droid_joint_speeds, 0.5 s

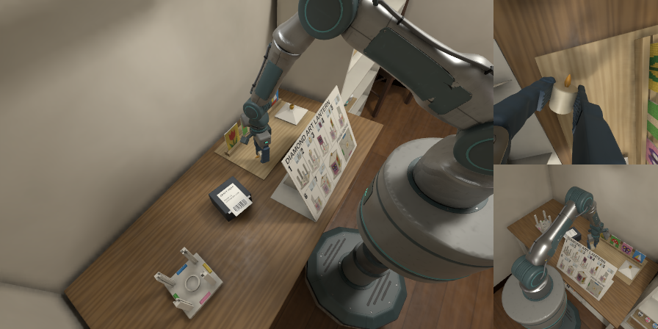R joints -7 58 97 0 24 124, 587 69 63, 0 0 -100, 89 -45 0, 35. Torso joints 330. Base. Camera 178 533 823, 44 -40 -80, -76 -65 -9

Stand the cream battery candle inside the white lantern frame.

[-0.02, -0.06, 0.01, 0.01, 0.06, -0.15, 0.67, 0.000, 0.000, 0.000, 0.000]
